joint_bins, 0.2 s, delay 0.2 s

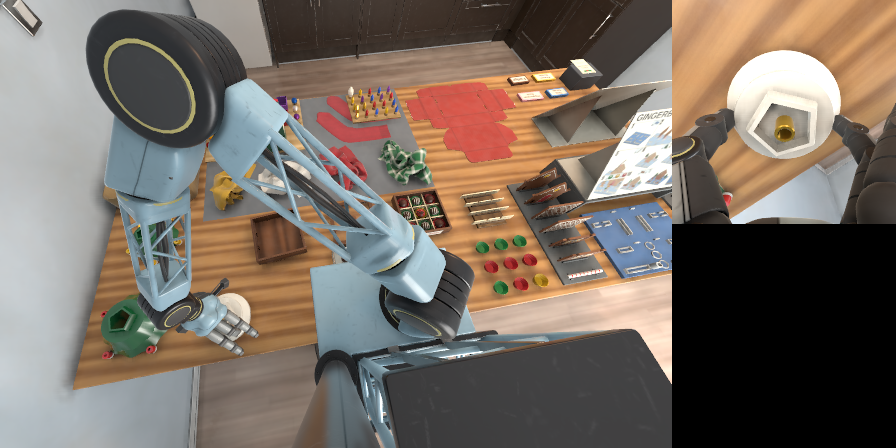R joints -52 47 38 121 -56 32 -92, 128 542 826, -1 -1 -100, -73 -68 1, 114, tips 0 -70 176, 30 123 159, 0 68 178, -30 123 159. Torso joints 525. Base. Camera 1 194 1655, 43 -7 -90, -15 -99 0

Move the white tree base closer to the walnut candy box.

128 128 128 128 128 128 128 162 128 140 128 128 122 133 128 111 126 128 122 133 128 128 128 128
